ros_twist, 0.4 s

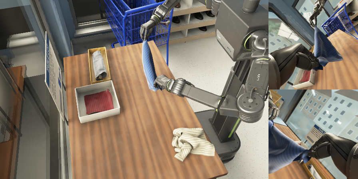R 508 -244 1111, 38 33 -86, 75 43 50, 0, tips 13 30 106, 16 42 105, 2 40 106, -11 39 102, -23 40 91. L 500 91 1038, 14 -36 -92, -32 86 -39, 0, tips 13 -31 105, 21 -38 104, 5 -39 106, -11 -38 103, -24 -40 92. Base. Camera 770 876 1906, -11 -67 -74, -98 19 -3

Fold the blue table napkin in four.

right_twist: {linear: {x: -0.002, y: -0.014, z: 0.001}, angular: {x: 0.00, y: 0.00, z: 0.17}}
right_gripper: {position: 0.000}
right_thumb: {thumb_x: 0.000, thumb_y: 0.000, thumb_z: 0.000}
right_index: {index_x: 0.000, index_y: 0.000, index_z: 0.000}
right_middle: {middle_x: 0.000, middle_y: 0.000, middle_z: 0.000}
right_ring: {ring_x: 0.000, ring_y: 0.000, ring_z: 0.000}
right_little: {little_x: 0.000, little_y: 0.000, little_z: 0.000}
left_twist: {linear: {x: -0.018, y: 0.061, z: 0.084}, angular: {x: -0.14, y: -0.06, z: 0.04}}
left_gripper: {position: 0.000}
left_thumb: {thumb_x: 0.000, thumb_y: 0.000, thumb_z: 0.000}
left_index: {index_x: 0.000, index_y: 0.000, index_z: 0.000}
left_middle: {middle_x: 0.000, middle_y: 0.000, middle_z: 0.000}
left_ring: {ring_x: 0.000, ring_y: 0.000, ring_z: 0.000}
left_little: {little_x: 0.000, little_y: 0.000, little_z: 0.000}
cmd_vel: {linear: {x: 0.000, y: 0.000}, angular: {z: 0.000}}
